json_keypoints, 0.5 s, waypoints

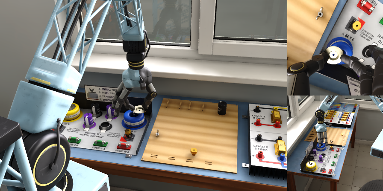R 687 109 87, -1 1 -100, -67 74 1, 30, tips 0 -29 175, 30 94 176, 0 24 177, -30 95 176. Base. Camera -294 -512 841, 73 44 -52, 49 -87 -4
{"arm": {"points": [688.1, 108.2, 206.8, 703.2, 90.7, 86.5, 669.9, 127.4, 87.1], "thumb": [0.0, -28.8, 175.2], "index": [30.3, 94.5, 176.2], "middle": [0.0, 24.1, 177.3], "ring": [-30.3, 95.3, 176.4]}, "base": [0.0, 0.0, 0.000]}

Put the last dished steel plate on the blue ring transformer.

{"arm": {"points": [681.6, 133.5, 203.2, 691.4, 122.6, 82.9, 666.7, 146.7, 83.6], "thumb": [0.0, -19.4, 172.2], "index": [30.3, 95.3, 176.1], "middle": [0.0, 10.0, 172.4], "ring": [-30.3, 95.1, 176.5]}}
